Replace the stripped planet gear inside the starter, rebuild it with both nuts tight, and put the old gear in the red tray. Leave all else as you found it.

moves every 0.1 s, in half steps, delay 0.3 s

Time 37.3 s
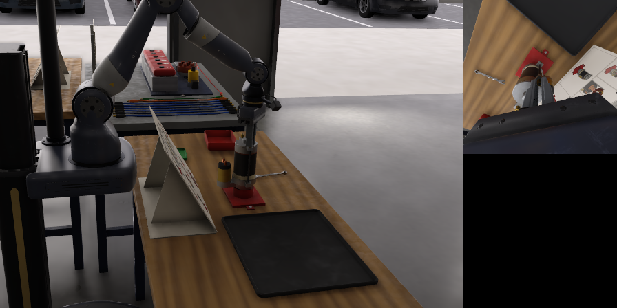C522 R520651639500600500469500405009e454540628

hold
hold
hold
hold
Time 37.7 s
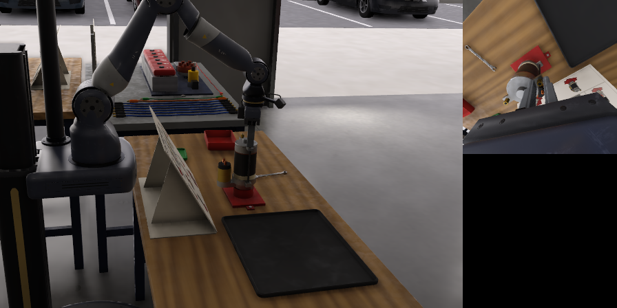C522 R520651639500600500495500400018e455540628

R499500498500544500500
R499500498499588498500
R497498499499604498500
R497498499500608500500
R499498498500608500500
R499500498498606501500
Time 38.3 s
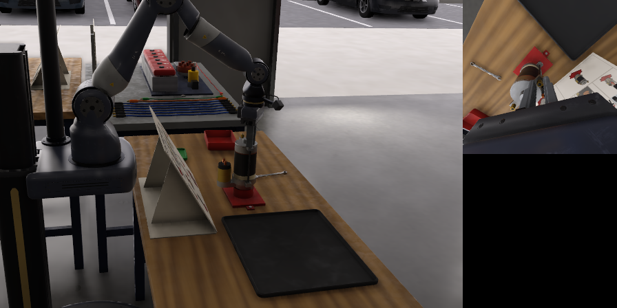C522 R520651639500600500463500407017e455540628

R498498501498606501500
R498498501500606500500
R497498499500606500500
R499500498500604500500
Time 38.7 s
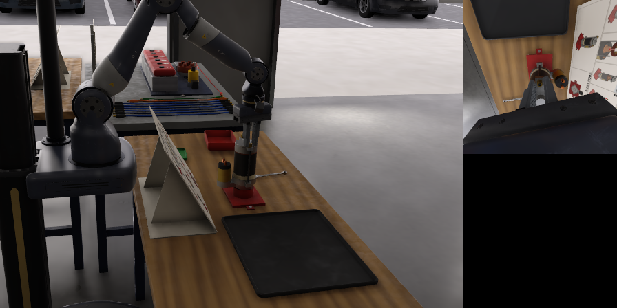C522 R520651638500600500407500463017e454540628

R499500498500606500500
R499500498500608500500
R497498499498608501500
R497498499498606501500
